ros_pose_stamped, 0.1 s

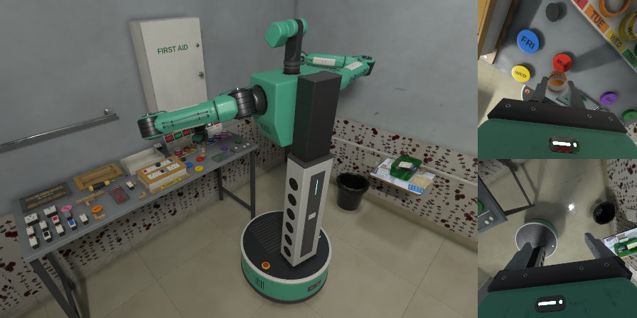R 403 -363 1076, 0 0 -100, -1 -100 0, 110. L 431 327 834, -1 -1 -100, 64 -77 0, 40. Base. Camera -867 779 1605, 75 -40 -53, -49 -87 -3
right_pose: {position: {x: 0.4034, y: -0.3627, z: 1.0756}, orientation: {x: 1.000, y: -0.004, z: 0.002, w: 0.001}}
right_gripper: {position: 0.1100}
left_pose: {position: {x: 0.4313, y: 0.3269, z: 0.8336}, orientation: {x: 0.941, y: 0.339, z: -0.005, w: 0.003}}
left_gripper: {position: 0.0395}
base: {forward: 0.0000, left: 0.0000, turn_left: 0.000}

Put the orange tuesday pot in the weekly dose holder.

right_pose: {position: {x: 0.4042, y: -0.3626, z: 1.0754}, orientation: {x: 1.000, y: -0.004, z: 0.002, w: 0.001}}
left_pose: {position: {x: 0.4814, y: 0.3388, z: 0.8397}, orientation: {x: 0.941, y: 0.339, z: -0.005, w: 0.003}}
left_gripper: {position: 0.0369}
base: {forward: 0.0000, left: 0.0002, turn_left: 0.000}
